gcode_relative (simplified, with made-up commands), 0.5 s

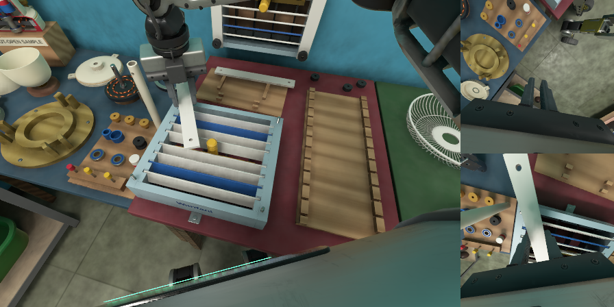R 476 4 118, 0 0 -100, -1 -100 0, 30. L 340 349 277, 0 0 -100, -100 0 0, 13. Base. Head -13 57. Camera 108 -16 442, 52 -12 -84, -23 -97 0

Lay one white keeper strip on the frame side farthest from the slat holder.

T1 G91 G1 X-35.2 Y52.9 Z0.7 A-0.2 B-0.1 C-19.4 S1.0
